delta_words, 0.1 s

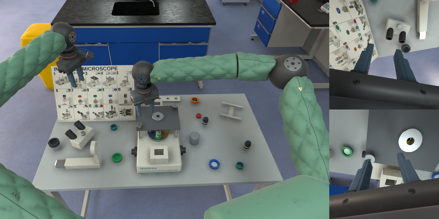R -72 726 714, 0 100 0, 89 0 46, 48. L -357 606 769, 0 100 -1, -38 0 -93, 39. Camera 950, 1 71 71, 100 -2 0

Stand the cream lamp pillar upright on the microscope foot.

R left 59 up 5 near 35 cw 7 close 5 L left 6 down 1 away 6 tipaway 0
